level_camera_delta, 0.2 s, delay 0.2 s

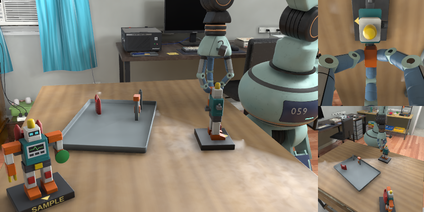R 160 273 897, 1 100 -10, -90 5 44, 18, tips 0 -18 146, 15 8 146, -14 8 147. Base. Camera 423, 0 35 94, 100 -1 0

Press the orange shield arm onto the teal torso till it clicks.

R502509497504504496485t500511495i491493495m509493495 B500500500
